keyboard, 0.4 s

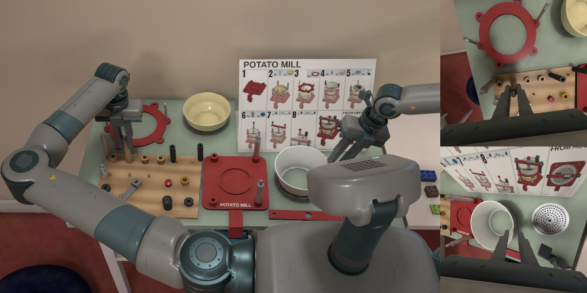R 355 1021 816, -31 95 1, 95 31 -2, 26. L -272 1036 891, 0 100 0, 100 0 -1, 16. Base. Camera 1131, 1 76 65, 100 -1 0

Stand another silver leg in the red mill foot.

L> r18 x8
